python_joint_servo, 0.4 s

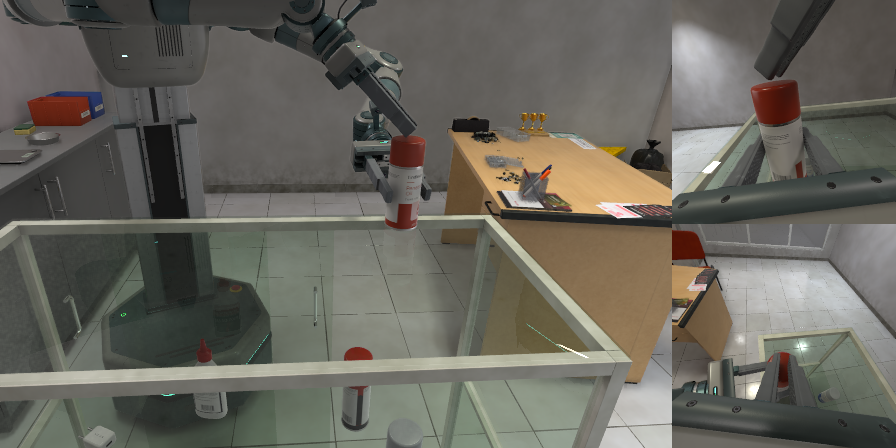R joints 90 -14 -92 51 -102 44 -161, 769 334 1066, 44 56 -70, 79 -62 0, 15. L joints 47 57 -70 99 157 26 94, 786 334 950, 95 -24 -21, -24 -97 0, 61. Torso joints 747. Camera 1392 -116 1233, -81 41 -42, 44 90 2
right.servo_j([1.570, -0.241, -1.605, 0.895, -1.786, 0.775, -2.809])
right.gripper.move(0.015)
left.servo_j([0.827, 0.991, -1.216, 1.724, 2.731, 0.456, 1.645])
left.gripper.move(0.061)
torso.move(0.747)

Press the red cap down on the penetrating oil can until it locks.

right.servo_j([1.582, -0.238, -1.600, 0.904, -1.780, 0.787, -2.805])
left.servo_j([0.821, 0.992, -1.213, 1.728, 2.727, 0.458, 1.648])
left.gripper.move(0.041)
torso.move(0.748)
